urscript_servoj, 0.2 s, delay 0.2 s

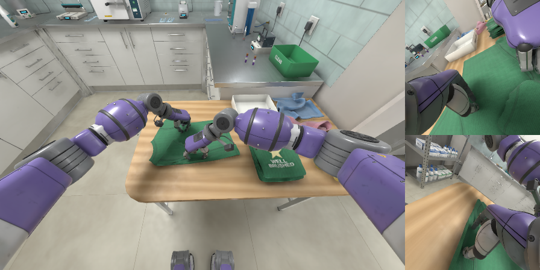R joints 83 29 -82 92 85 -53 -41, 437 27 818, 1 0 -100, -9 100 0, 31, tips 15 15 124, 15 78 125, 6 44 74, -10 40 66. L joints 76 29 -58 69 78 -56 -39, 586 90 815, 0 0 -100, -45 89 0, 0, tips 15 -36 124, 16 -56 125, 7 -43 72, -10 -41 64. Torso joints 442. Base. Head 0 52. Camera 157 0 1319, 62 0 -78, 0 -100 0
servoj([1.4503, 0.5049, -1.4319, 1.6104, 1.4903, -0.9246, -0.7183]) # right
rq_move(173) # right
set_thumb([0.015, 0.015, 0.124]) # right
set_index([0.015, 0.078, 0.125]) # right
set_middle([0.006, 0.044, 0.074]) # right
set_ring([-0.010, 0.040, 0.066]) # right
servoj([1.3322, 0.4976, -1.0178, 1.1989, 1.3550, -0.9818, -0.6795]) # left
rq_move(255) # left
set_thumb([0.015, -0.036, 0.124]) # left
set_index([0.016, -0.056, 0.125]) # left
set_middle([0.007, -0.043, 0.072]) # left
set_ring([-0.010, -0.041, 0.064]) # left
set_torso([0.442])
set_base([0.000, 0.000, 0.0000])
set_head([-0.0017, 0.9019])

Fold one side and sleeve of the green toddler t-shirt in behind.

servoj([1.4758, 0.5226, -1.4167, 1.6613, 1.4776, -0.9453, -0.6465]) # right
rq_move(186) # right
set_thumb([0.015, 0.019, 0.124]) # right
set_index([0.016, 0.074, 0.125]) # right
servoj([1.3305, 0.4960, -1.0189, 1.1933, 1.3547, -0.9803, -0.6837]) # left
rq_move(252) # left
set_thumb([0.015, -0.035, 0.125]) # left
set_index([0.016, -0.058, 0.125]) # left
